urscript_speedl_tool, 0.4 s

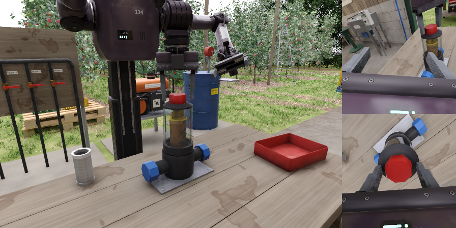R 18 109 565, 1 100 0, 100 -1 0, 66. L 208 48 732, -32 14 -94, -85 39 35, 110. Base. Camera 362, 0 28 96, 100 2 0

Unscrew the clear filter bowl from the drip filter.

speedl(in_tool([-0.002, 0.001, 0.004, 0.01, 0.00, 1.19]), a=5) # right
rq_move(101) # right
speedl(in_tool([0.000, 0.000, 0.000, 0.00, 0.00, 0.00]), a=5) # left
rq_move(0) # left
set_base([0.000, 0.000, 0.000])
